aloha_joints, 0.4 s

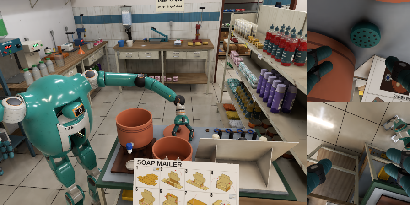R joints 77 115 -50 124 118 -95 -109, 292 -394 1110, 0 1 -100, -80 60 0, 72, tips 0 -46 146, 12 45 147, -12 43 147. L joints 77 62 -81 49 -50 51 40, 654 373 885, 39 -41 -83, 63 77 -8, 71, tips 0 45 146, 12 -44 147, -12 -44 147. Torso joints 479. Base. Camera 1123 -500 1666, -55 69 -47, 80 60 -4
[1.342, 1.076, -1.421, 0.854, -0.865, 0.896, 0.695, 0.57, 0.000, 0.045, 0.146, 0.012, -0.044, 0.147, -0.012, -0.044, 0.147, 1.351, 2.010, -0.870, 2.169, 2.062, -1.650, -1.906, 0.57, 0.000, -0.046, 0.146, 0.012, 0.045, 0.147, -0.012, 0.043, 0.147, 0.479, 0.000, 0.000, 0.000]

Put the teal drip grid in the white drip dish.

[1.329, 1.045, -1.411, 0.802, -0.850, 0.901, 0.683, 0.57, 0.000, 0.045, 0.145, 0.012, -0.044, 0.146, -0.012, -0.044, 0.146, 1.350, 2.005, -0.870, 2.168, 2.060, -1.652, -1.903, 0.57, 0.000, -0.045, 0.146, 0.012, 0.044, 0.147, -0.012, 0.044, 0.147, 0.479, 0.000, 0.000, 0.000]
